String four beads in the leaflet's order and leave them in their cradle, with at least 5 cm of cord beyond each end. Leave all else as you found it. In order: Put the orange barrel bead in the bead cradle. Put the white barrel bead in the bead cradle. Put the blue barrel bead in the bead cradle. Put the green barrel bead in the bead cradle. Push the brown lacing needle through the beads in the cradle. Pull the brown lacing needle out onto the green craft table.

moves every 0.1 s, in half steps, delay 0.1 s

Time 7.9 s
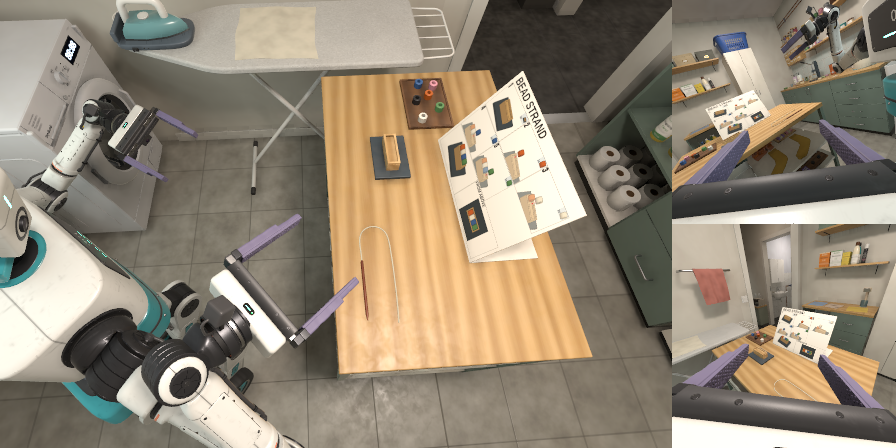C564 R498633301565529570568519429128e480675219 L401683384588507452452523415128e294716373

hold
R500494500 L500494500
R500482500e500480500 L500482500e500482500
R500466500e500466500 L500466500e500464500
R500454500e500454500 L500454500e501456503
R500452500e501450498 L500452500e501458503
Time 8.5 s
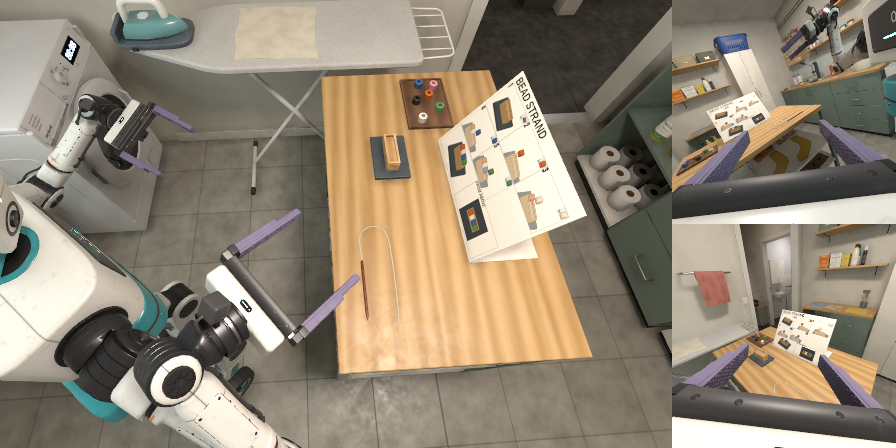C564 R498628301565529570568519429128e480670219 L401678384588507452452523415128e294712373

R500456500e501456498 L500456500e502460501
R500460500e500462500 L500460500e500460500
R500468500e499472502 L500468500e498462496
R500484500e498488503 L500484500e497476493
R500498500 L500498500
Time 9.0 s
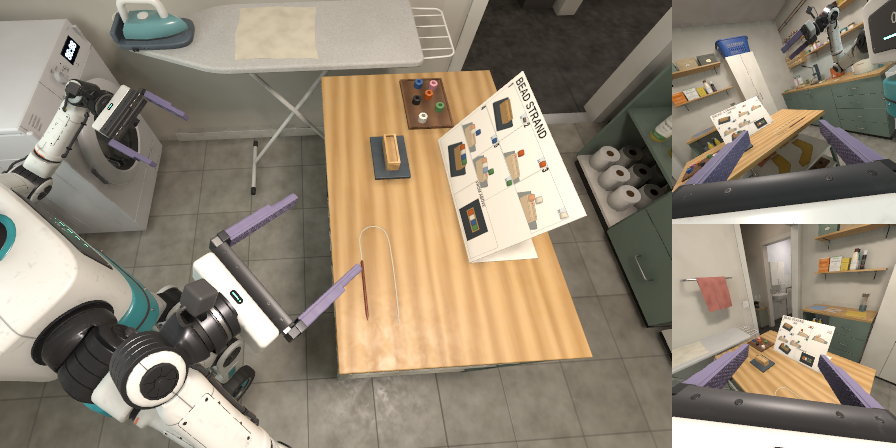C564 R498617301565529570568519429128e480658219 L401667384588507453452523415128e294700374

hold
hold
hold
hold
B504500509
B513500524
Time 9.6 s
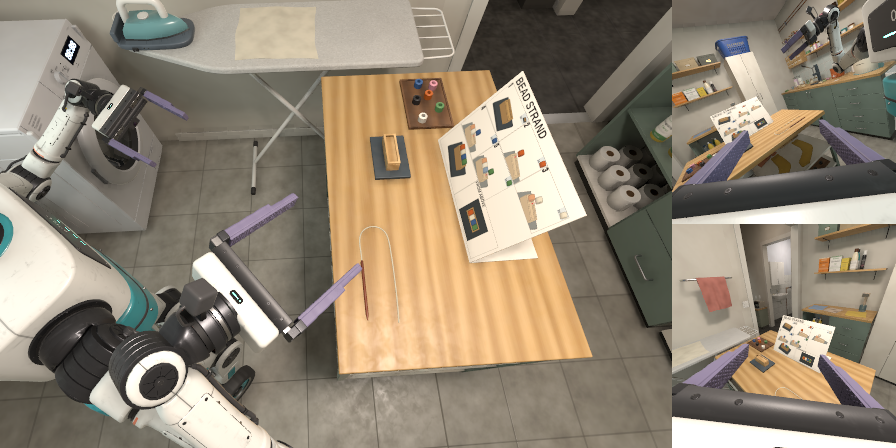C564 R498617301565529570568519429128e480658219 L401667384588507452452523415128e293700373

B520501536
R502502508 B520501537
B513500526
B507500509
R501498491 B510500499
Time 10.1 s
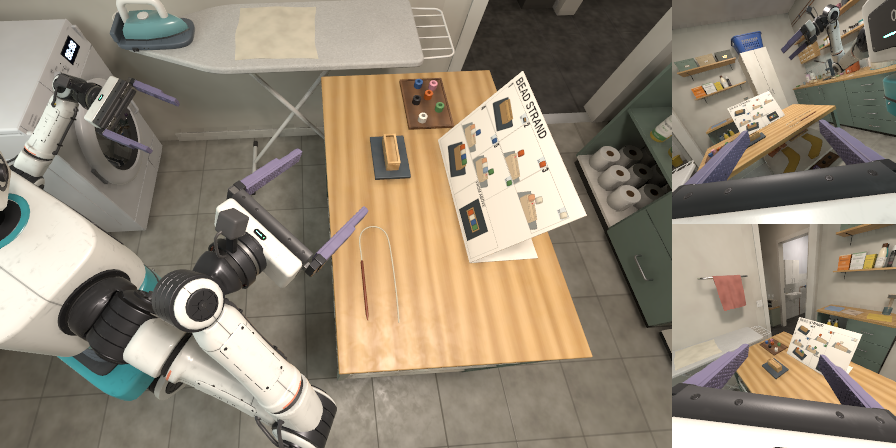C564 R500617324557530576575519437128e491658239 L395667396592507462462522410128e288700372

B521500498
B534500500
B545500500
R501502503 B553500499
B559500499
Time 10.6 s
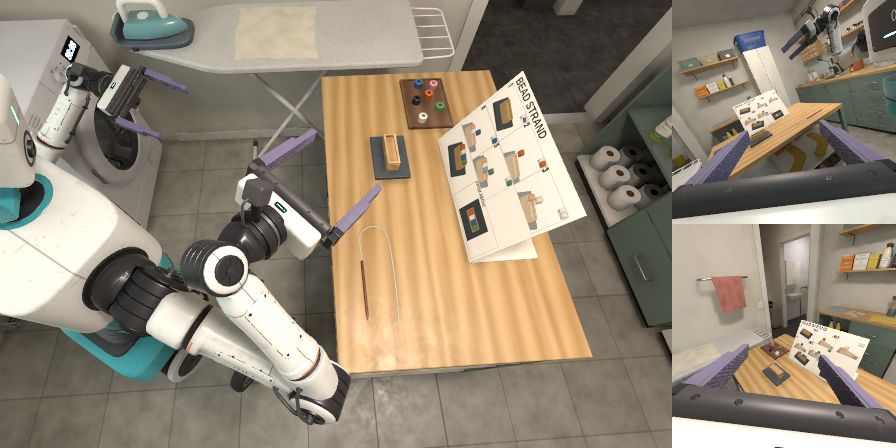C564 R507617335557529577575519437128e498659252 L402667408592507462462523410128e296700385

B562500500
B562500500
B559500500
B554500500
B548500500
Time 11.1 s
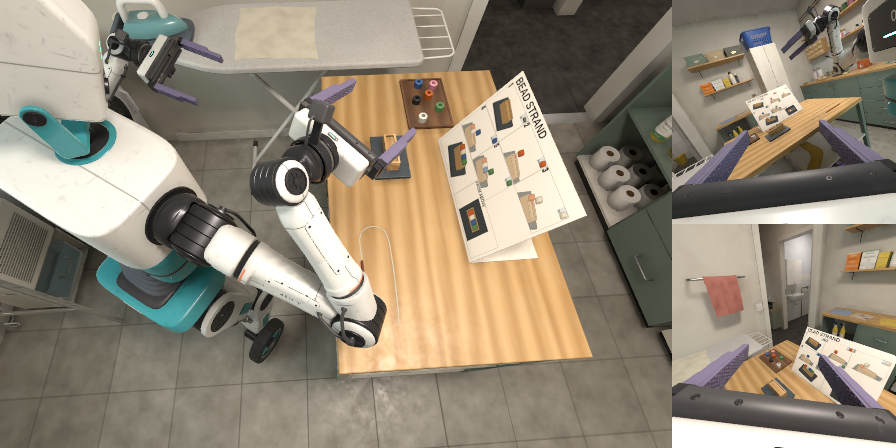C564 R524617365557530576575519436128e514659281 L419667437592507462461523411128e312700415

B539500500
B527500500
B515500499
hold
B501500494
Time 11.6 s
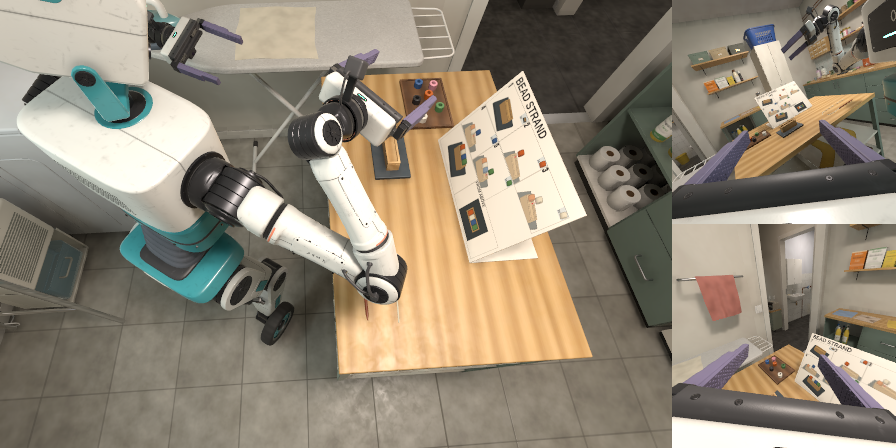C564 R533617382557530576575519436128e524658298 L428667454592507462461522411128e322700431

B502500486
B504500477
B506500469
R501500498 L501500498 B507500461
B508500454
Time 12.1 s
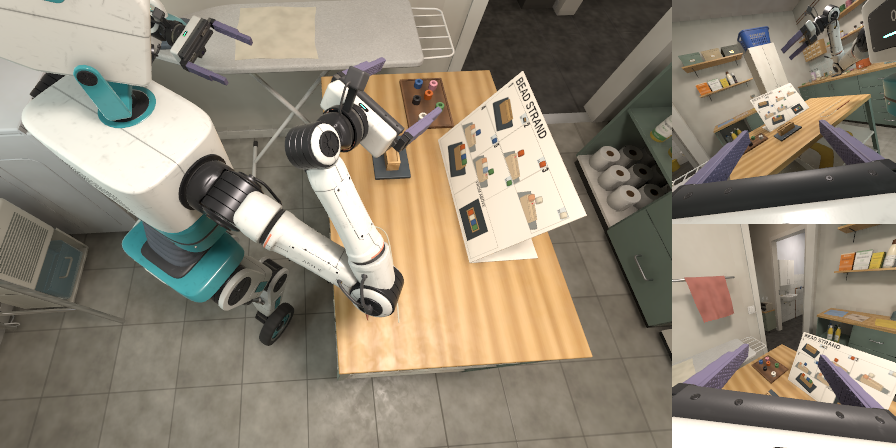C564 R536617373563529572570519431128e521659291 L436667453589507456456523413128e328700437

R501500498 L503500499 B509499448
B510499442
B511499436
B512500431
B513500428
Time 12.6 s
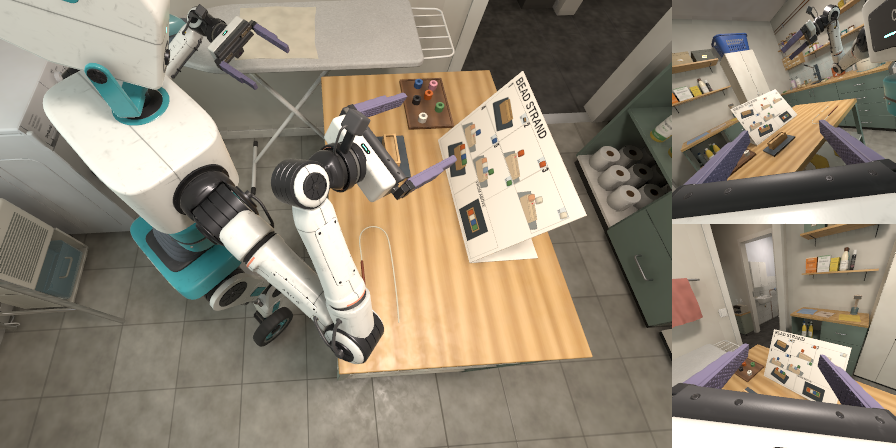C564 R541617347576529558554519418128e509659270 L460667446578507438438523425128e352700454

R500500500 L500500500 B513499425
B513498422
R499500497 B513499420
B514499420
L499500502500500500500 B514499420
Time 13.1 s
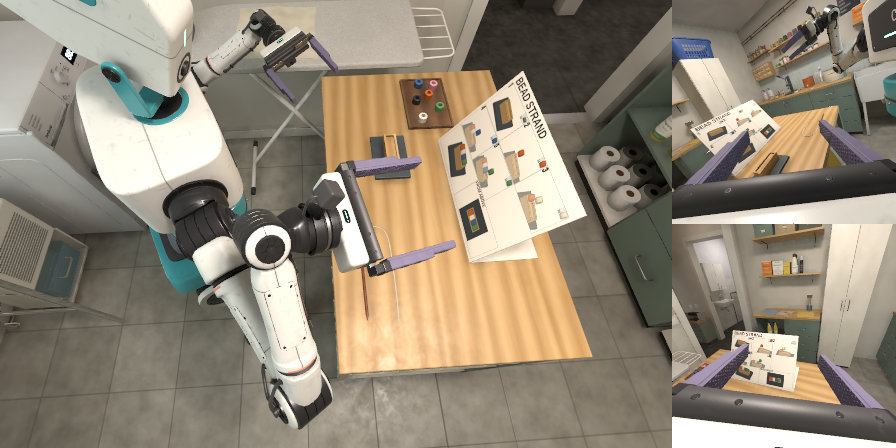C564 R539617310590529533528519406128e485659246 L491667429556507418419523446128e390700468

B513499421
B513499424
B513499427
B512499430
B511500434
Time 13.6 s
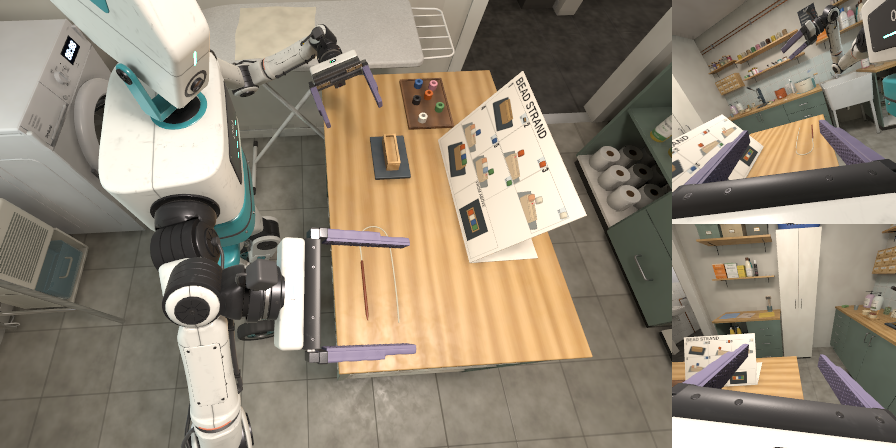C564 R525617276595529504499519402128e455659230 L515667403529507404406523473128e431700471

R500500500 B510500440
B509499446
B508499452
B507500459
B506500467
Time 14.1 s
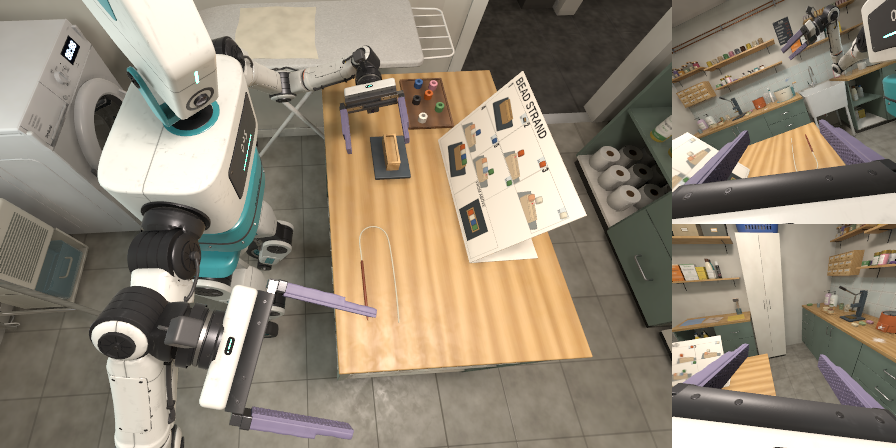C564 R509617253594529483476519405128e430659224 L528667379507507400403523495128e461700464

R501500503 L501500503 B504500475
R502500501 B503500483
R502500501 L499500502 B502500491
hold
hold
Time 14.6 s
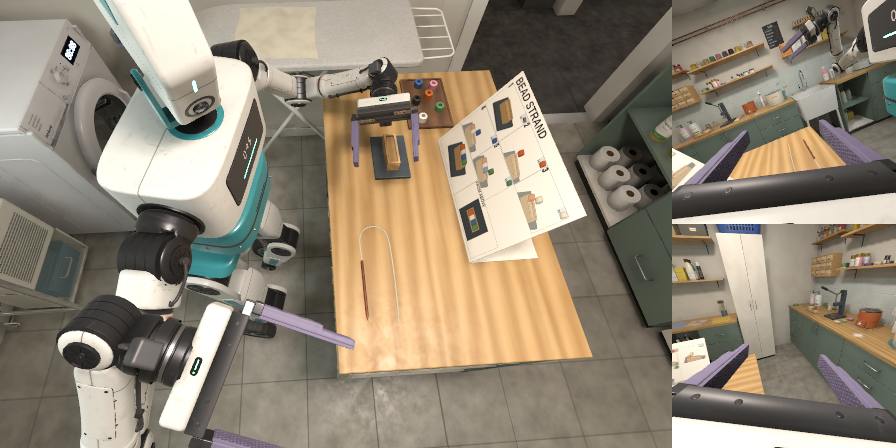C564 R502617246592529474468519407128e421659224 L531667370498507400403523504128e472700460

hold
hold
hold
L505502511501494503460
L510506521501488506460
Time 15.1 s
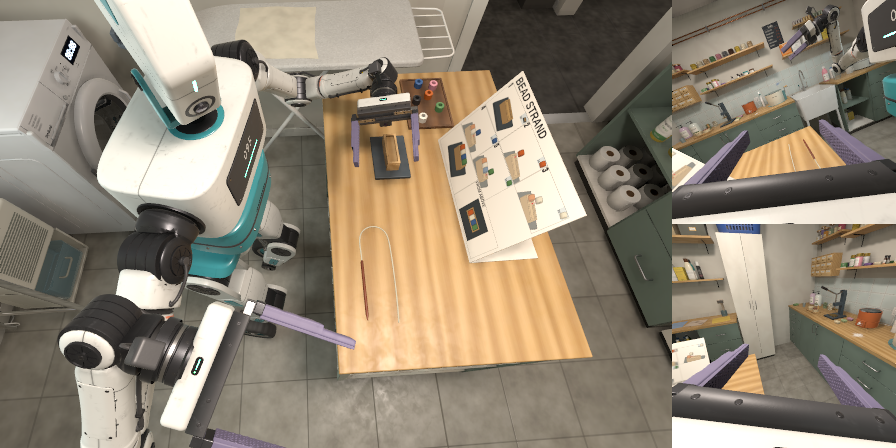C564 R502617246592530474468519407128e421658224 L531667370499507400403522503128e471700460

L513510531503482507460
L518512541503476509460
L521514551501472513460
L525516556503468514460
L527516557503466514464
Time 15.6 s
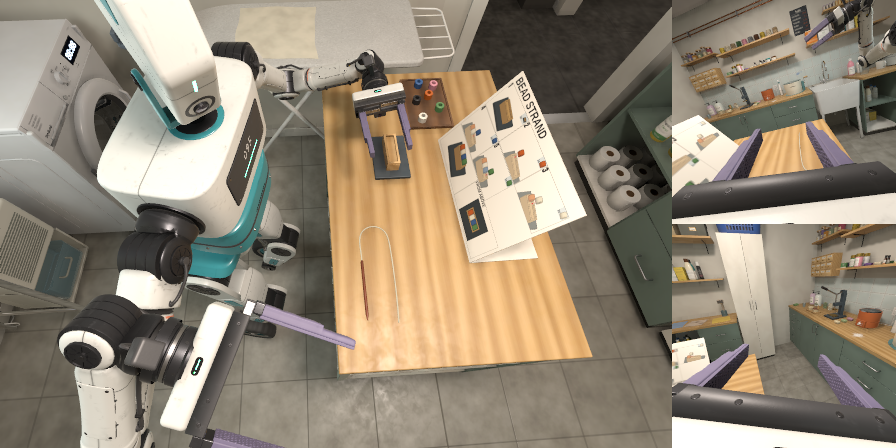C564 R502617246592529474468519407128e421659224 L536670381520510403403513481069e461699467

L526516558503466514500
L526516558504466515500
L526518558504466515500
L527518557503466514500
L527516557503466514500e466492508
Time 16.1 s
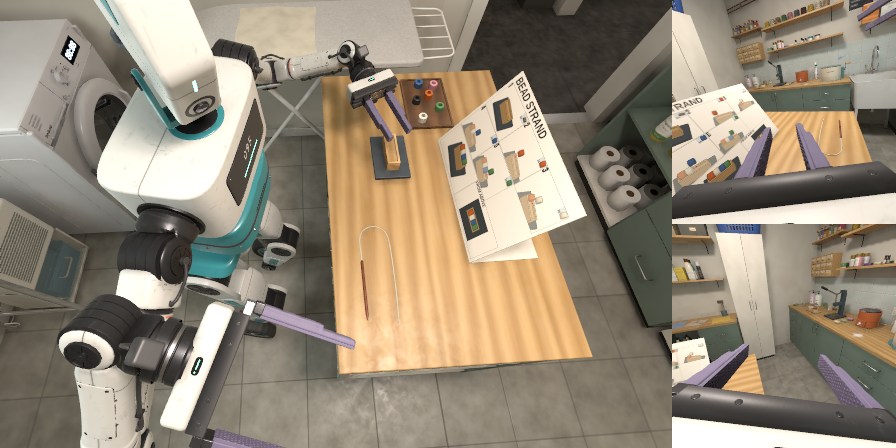C564 R502617246592529474468519407128e421659224 L543675398549518415413501451044e447695474

L527516557503468514500
L526518558503466514500
L526518558504466515500
L527516557504466515500
L527516557504466515500
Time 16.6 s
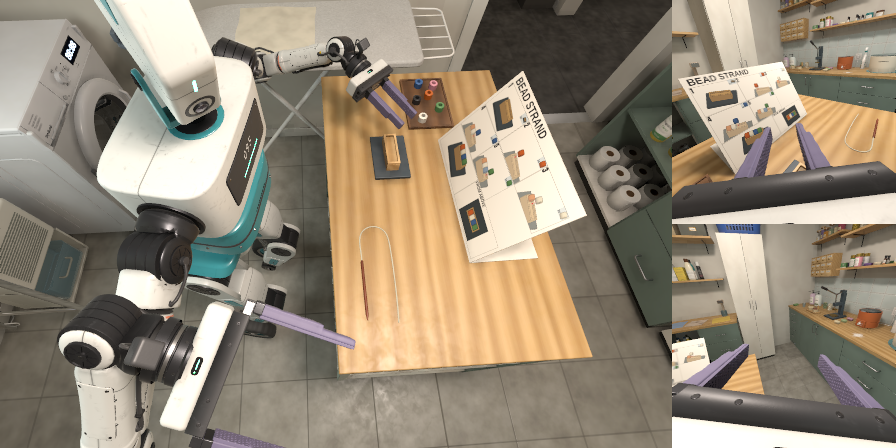C564 R502617246592529474468519407128e421659224 L551680414570529435434492425044e439692477

L528516559504466512500
L526518558503466514500
L527518557504466515500
L527516557504466515500
L526516558503464514500
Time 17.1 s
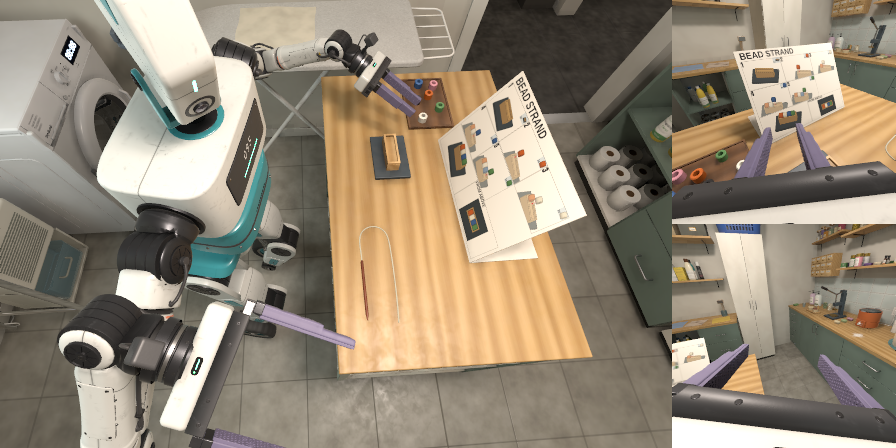C564 R502617246592529474468519407128e421659224 L559684430582542461462489408044e439690479

L528518559504464515500
L529518558504466515500
L527516557504466515500
L526516558504466515500
L526516558503466514500
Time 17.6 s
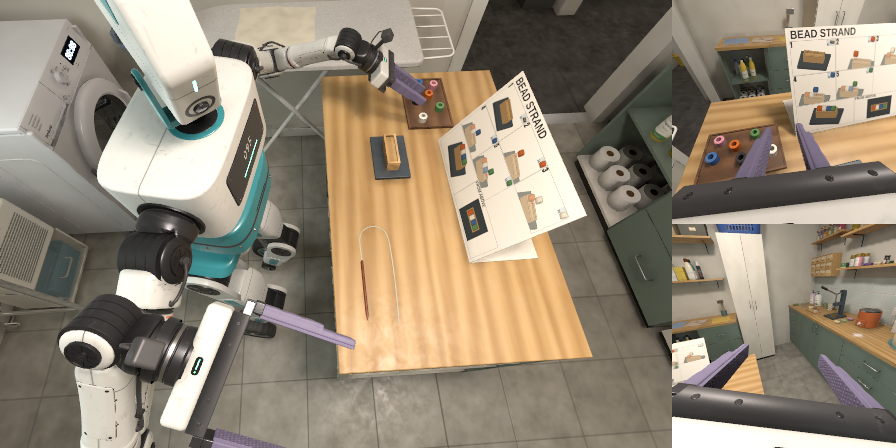C564 R502617246592529474468519407128e421658224 L566689446584554491497489401044e449689479

L526518558503466514500
L528520559504466515500
L529520561504466515500
L531524562503466514500
L528528562504468512500
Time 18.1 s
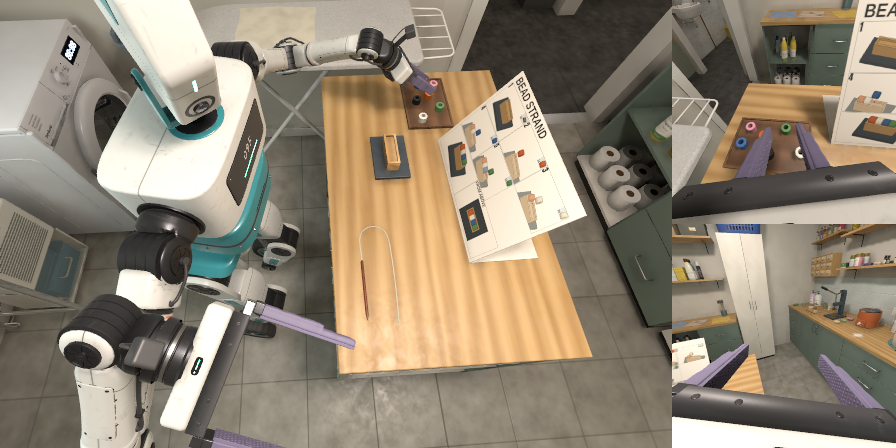C564 R502617246592529474468519407128e421658224 L574694463573565519530494405044e463685479

L525528556504474512500
L522526546503478509500e534488492
L515518532501484506500e522484500
L509510518501492503500e511486505
L504504508
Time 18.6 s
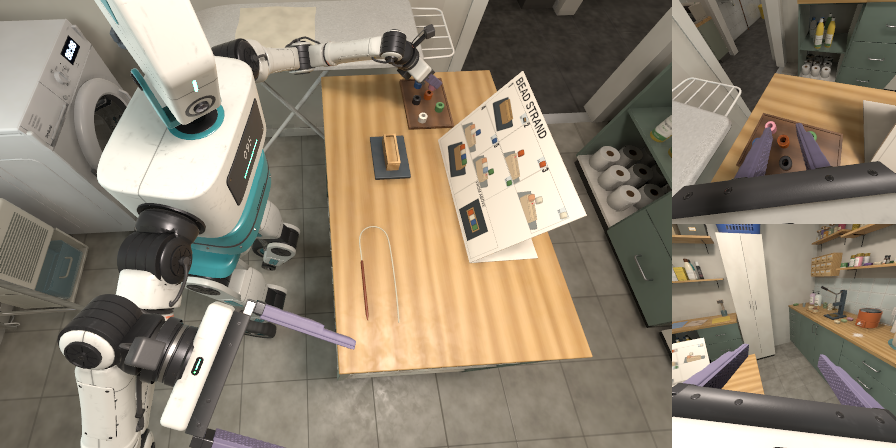C564 R502617246592529474468519407128e421658224 L580701476561571535550500414044e474682476

L501500503
hold
hold
L500510500500498500500e498498503
L497524501e492494509
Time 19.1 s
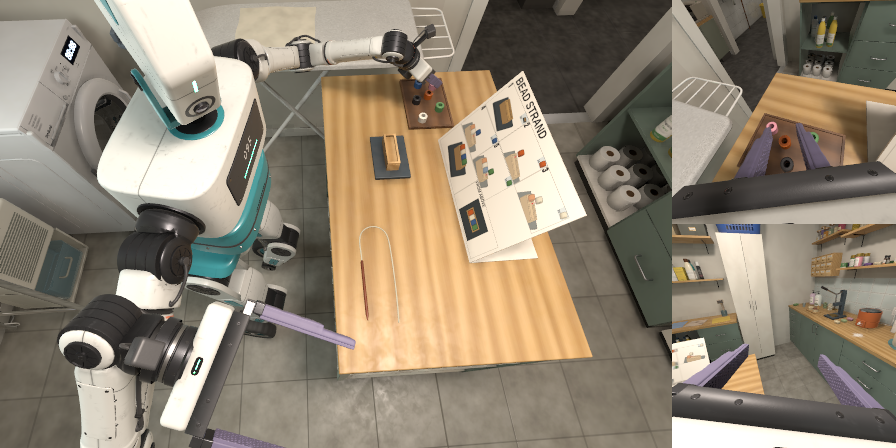C564 R502617246592529474468519407128e421658224 L580701476561571536551500414044e474681477

L496542502e483494510
L493554503500498500500e481504507
L496556502
L500550500
L502534501
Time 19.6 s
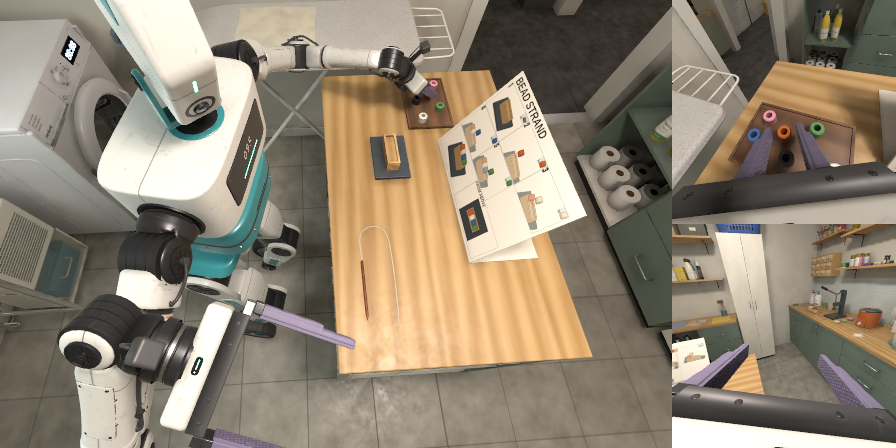C564 R502617246592529474468519407128e421659224 L580714477560571537552500415044e471682478

L501520503
L502508501
hold
hold
hold
L500500500500500500479
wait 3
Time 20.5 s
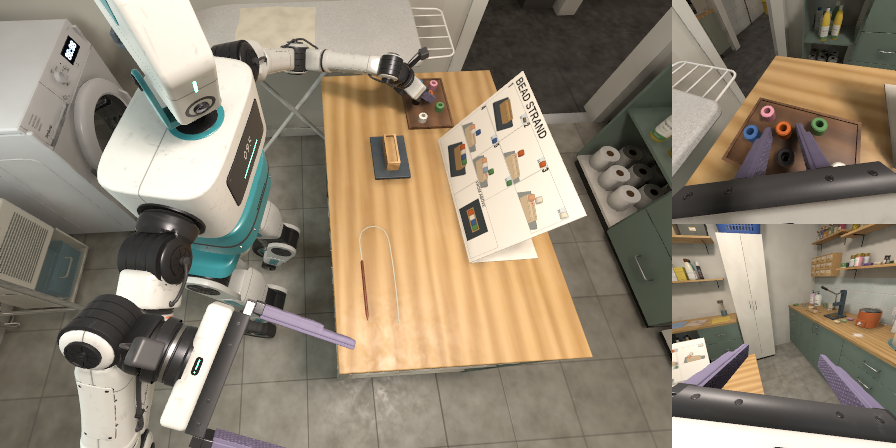C564 R502617246592529474468519407128e421658224 L580718477560571537552500415044e470684478

hold
hold
hold
L500500500500500500495
L500492500497498501500
L500480500496496502500
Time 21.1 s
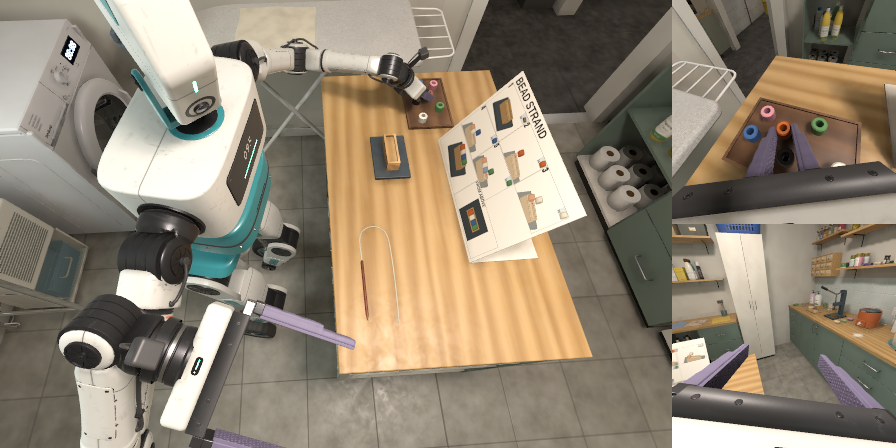C564 R502617246592529474468519407128e421658224 L580718477560571537552500415027e470684478

L498466496489494505500
L496452492481490511500
L492450487474486514500
L486462478473484515500
L481474471473484515500e532476495
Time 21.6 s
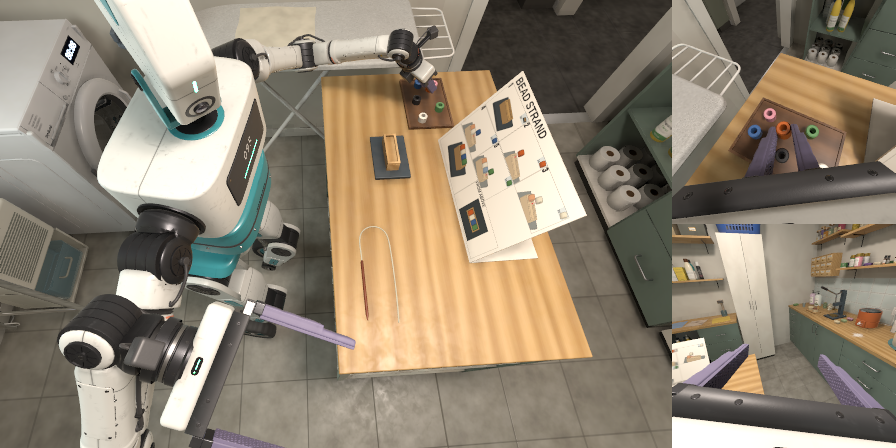C564 R502617246592529474468519407128e421658224 L578707475551581529561491421027e476680476

L478482468471482514500e524464507
L476488467471482514500e520468506
L477492466471484514500e518474502
L477492466470484516500e514480500
L476492464470484516500e513480502
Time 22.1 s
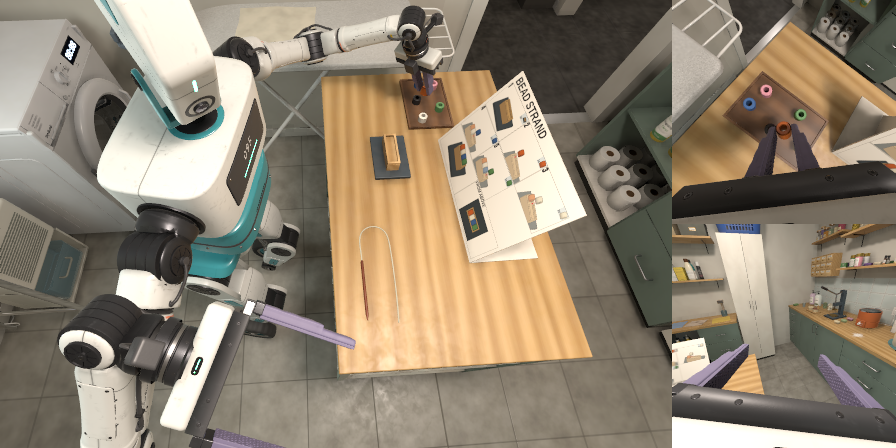C564 R502617246592529474468519407128e421658224 L572703466534593512575481436027e483673476

L476492464471484514500e507476507
L476492464471482514500e502472511
L476492464470482516500e502474511
L476492464470484516500e502482508
L477492466471484514500e497486508
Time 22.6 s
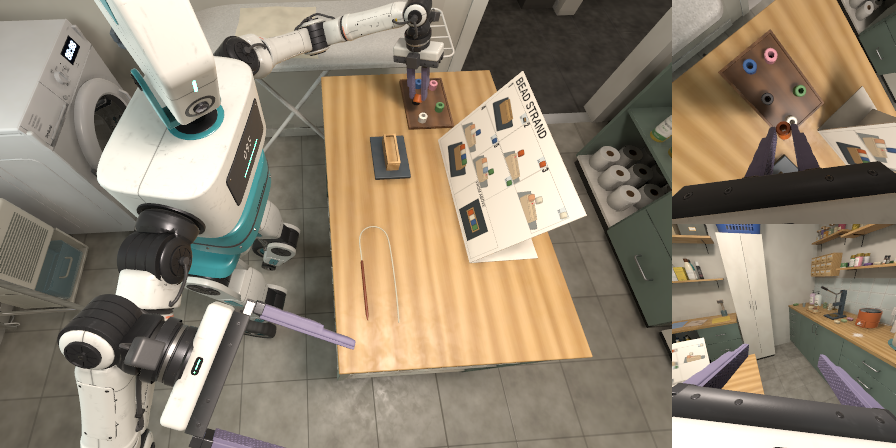C564 R502617246592529474468519407128e421659224 L565701456520597490587477456027e485666478

L477492466471484514500e494486508
L477494463471484514500e491488511
L476494464471484514500e488492511
L476492464470484516500
L476492464470482516500
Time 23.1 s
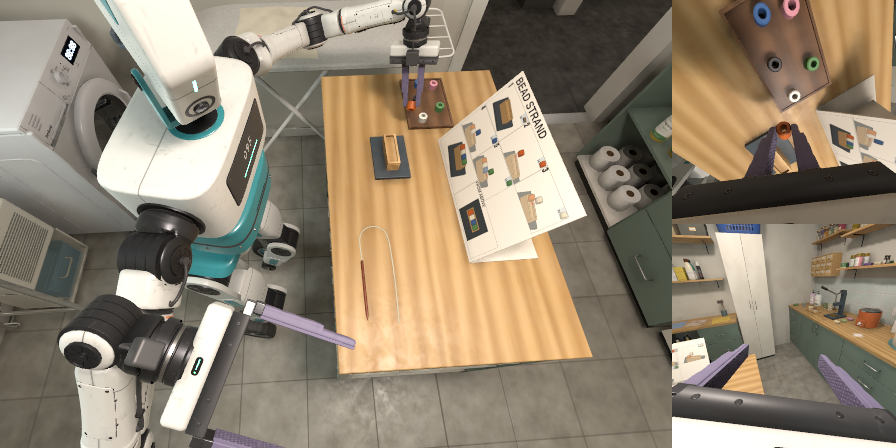C564 R502617246592529474468519407128e421659224 L559699446510593465595481477027e483663481

L475496462471482514500
L473496461471484514500
L470496456471484514500
L467498452471484514500
L466504451474486514500
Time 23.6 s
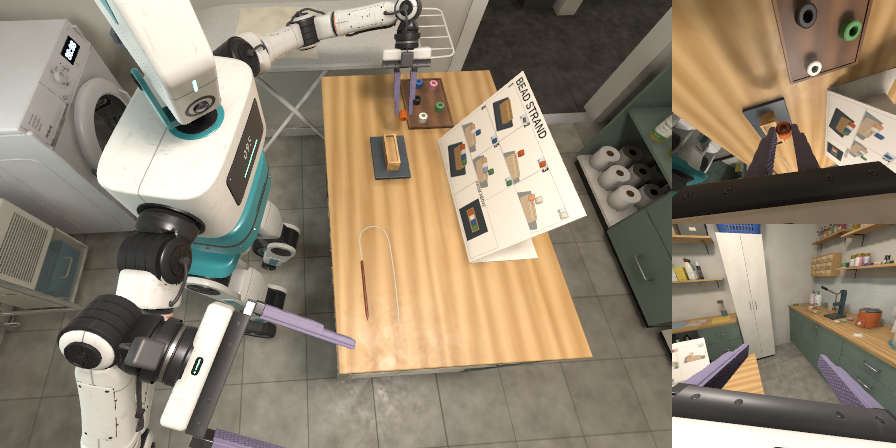C564 R502617246592530474468519407128e421659224 L551698434506581442600491498027e478666483

L466508451478488512500
L471508457483492508500
L480504469489496505500
L490502483493498503500
hold
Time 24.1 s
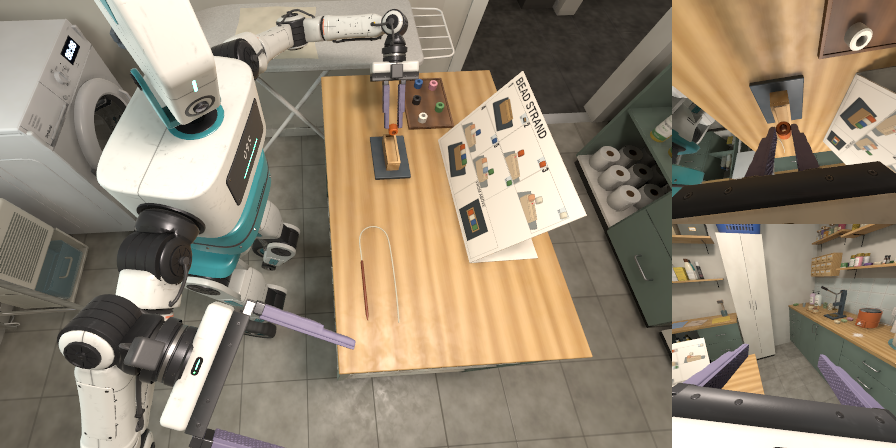C564 R502617246592529474468519407128e421659224 L543699423505571430600500507027e469668486

hold
hold
L500514500
L499526502
L499534502
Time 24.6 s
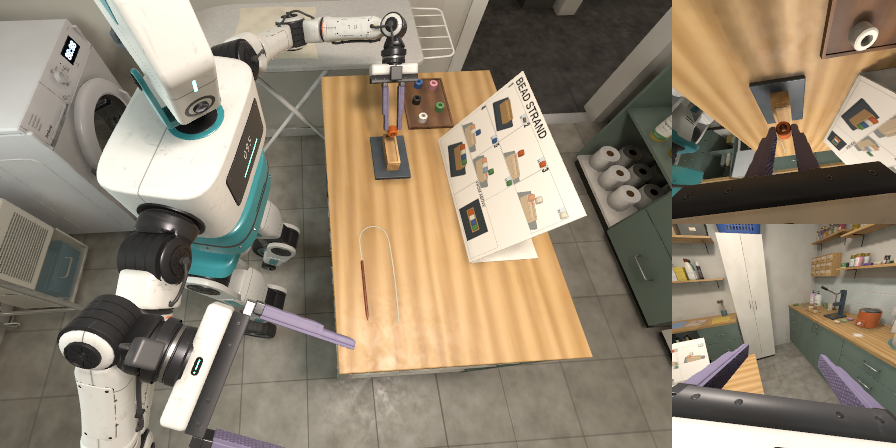C564 R502617246592529474468519407128e421659224 L543701423505571429600500507027e468669486

L501538503
L499530504
L499518504
L501506503
hold
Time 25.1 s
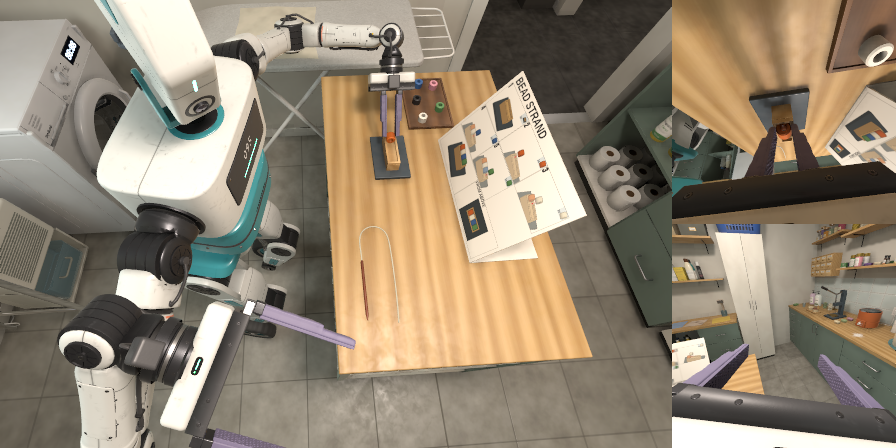C564 R502617246592529474468519407128e421659224 L543708424505571429600500507027e467671486

hold
L500500500500500500517
hold
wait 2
L500494500503502499500
L500482500507504497500
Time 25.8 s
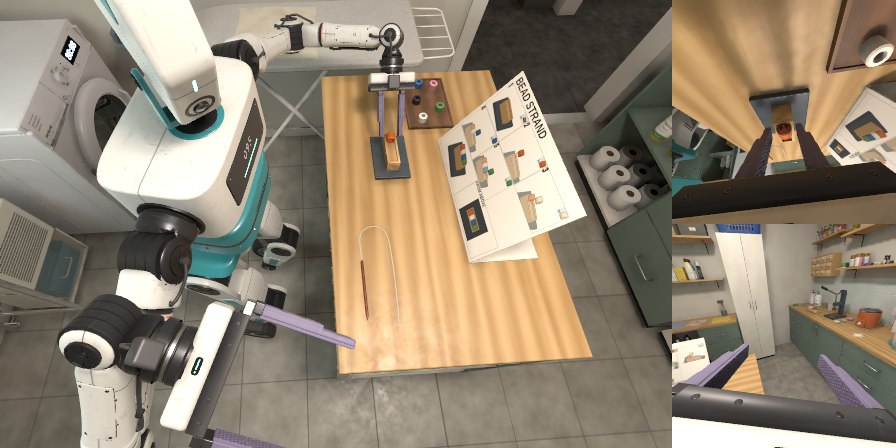C564 R502617246592529474468519407128e421659224 L543708424505571429600500507044e467671486

L502470501511506495500
L502460504516512491500
L506460506521516487500
L509468508523518487500
L512480511526518486500
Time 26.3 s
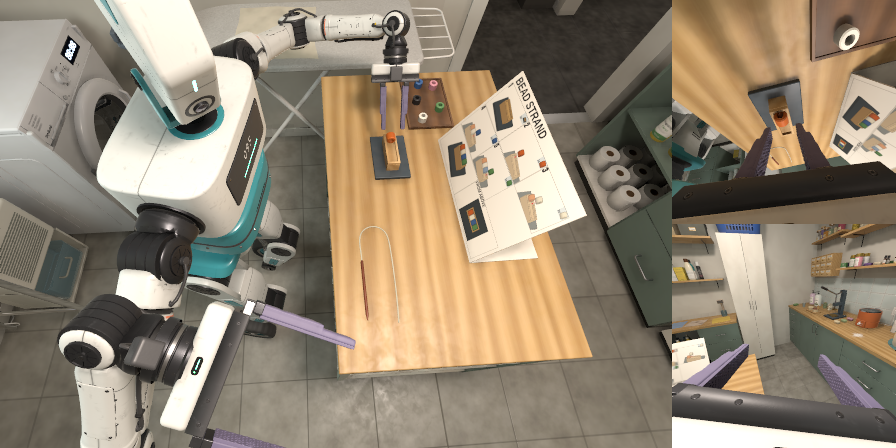C564 R502617246592529474468519407128e421658224 L544700425504579438600493498044e471667486

L514486512526518486500
L514490514526520486500
L514494514526520486500
L514498514526518486500
L514500514524518485500
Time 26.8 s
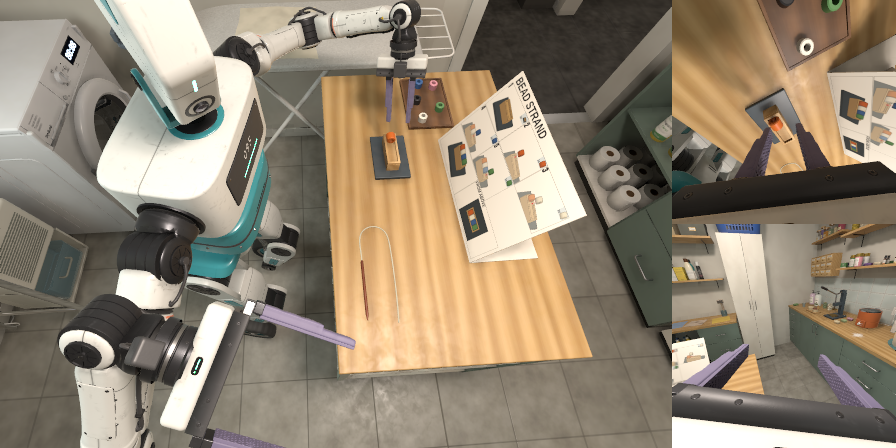C564 R502617246592529474468519407128e421658224 L548696428506591459596483476044e480664482

L514500514524518485500
L514500514527518485500
L516500516527520485500e511486498
L516500516526520486500e509482501
L515500517526518486500
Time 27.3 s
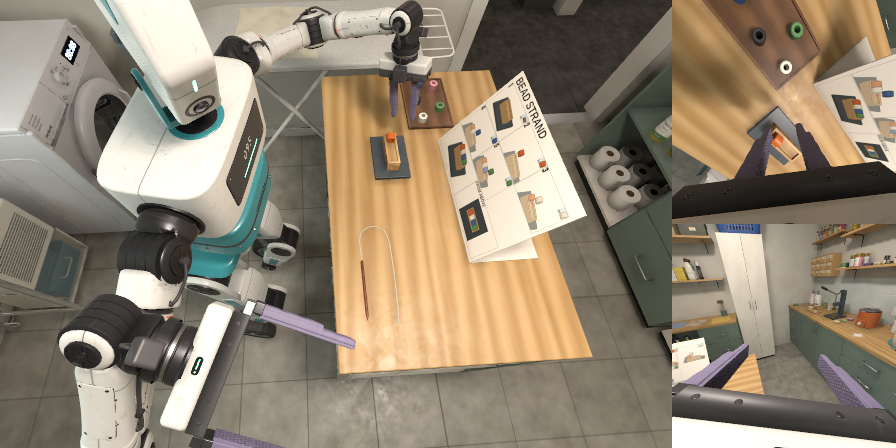C564 R502617246592529474468519407128e421658224 L552696432514597481586478454044e484662481

L516502516526518486500
L516502516524518485500
L516502516524518485500
L517504518526518486500
L518504519526520486500
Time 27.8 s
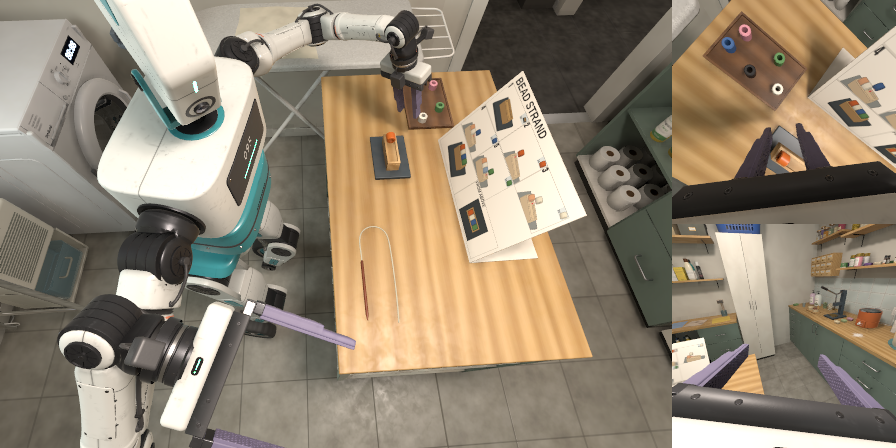C564 R502617246592529474468519407128e421658224 L556696437526596502573481435044e486660480

L518504519526520486500
L520506521524518485500
L522510522524518485500
L524514526526518486500
L527518528523516487500
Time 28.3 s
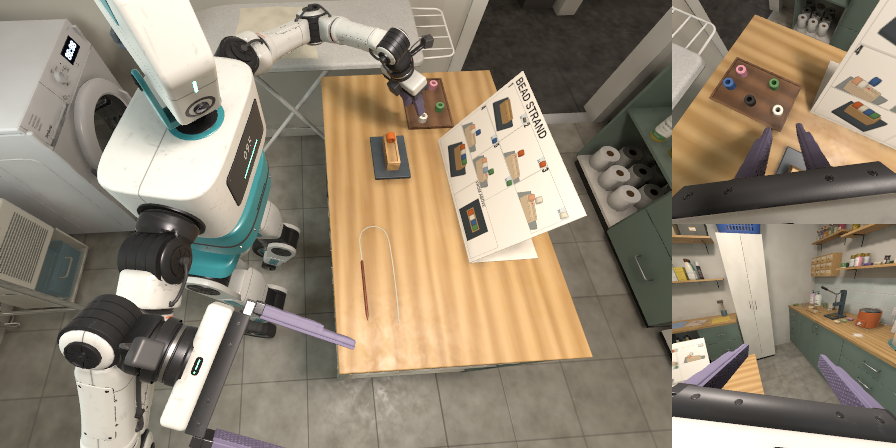C564 R502617246592529474468519407128e421658224 L562698442541589519558491419044e484660481

L529524529518514488500
L527524525513510492500
L518516519508506496500
L509508511504502498500
L502504504
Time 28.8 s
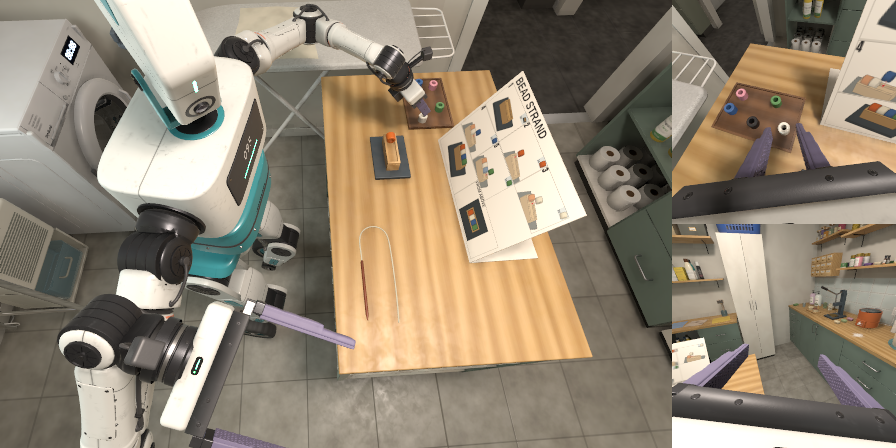C564 R502617246592529474468519407128e421658224 L569704449551581527547500412044e481661483

hold
hold
hold
L503508502
L506520502
L508536503500502500500
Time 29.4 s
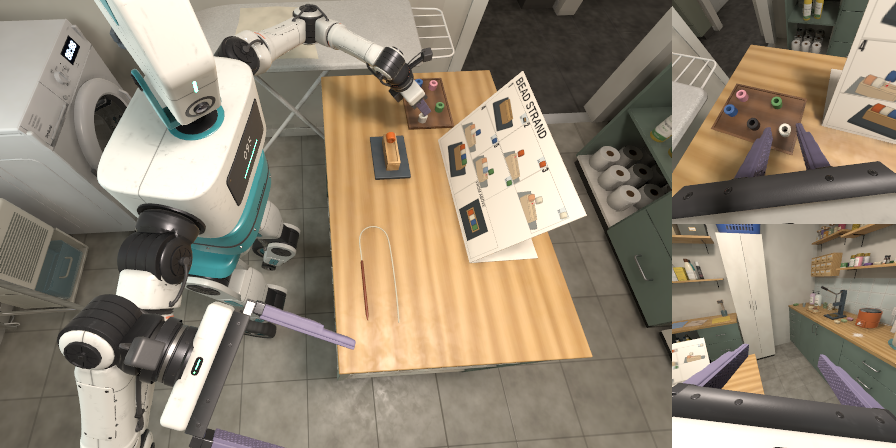C564 R502617246592529474468519407128e421658224 L569705450552581528547500412044e481661483

L509546504
L507548504
L505542503
L503528502
L501516498
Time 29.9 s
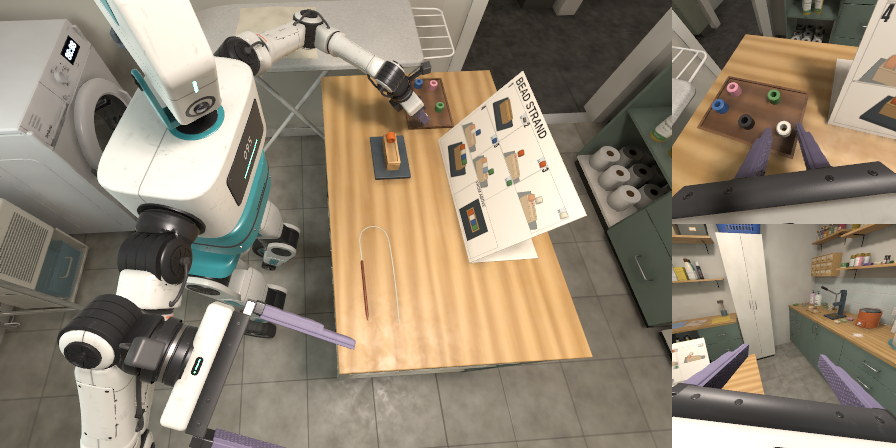C564 R502617246592529474468519407128e421658224 L571716451552581527547500412044e480664482

L501508498
hold
hold
L500500500500500500479
hold
hold
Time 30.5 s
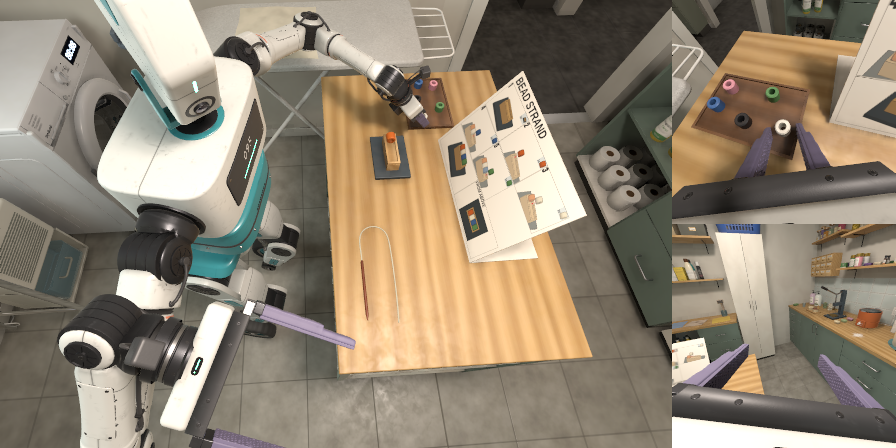C564 R502617246592529474468519407128e421658224 L572719451552581527547500412044e480665482

hold
L500498500
L500486500497498501500
L500472500492494504496
L498460496484490509500
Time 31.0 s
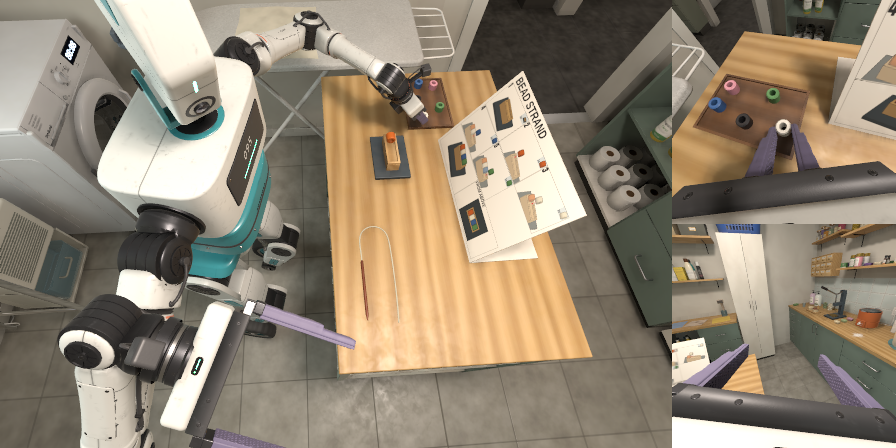C564 R502617246592529474468519407128e421658224 L572717451551582527548499412027e480665482

L494452491478486512500
L489458488474484514500
L488468485472484517500
L488476482472482517500
L485482480472482517500
